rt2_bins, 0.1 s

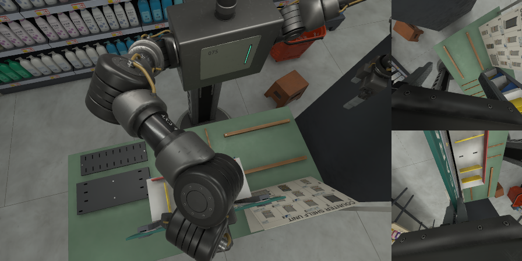R 619 -201 582, 1 29 -96, -100 5 0, 4. L 382 380 507, 0 0 -100, 71 -70 0, 110. Base. Camera 586 -252 1109, -35 9 -93, 28 96 -1

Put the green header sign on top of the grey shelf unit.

0 128 128 127 128 128 128 255 128 128 128 128 128 128 0 128 128 128
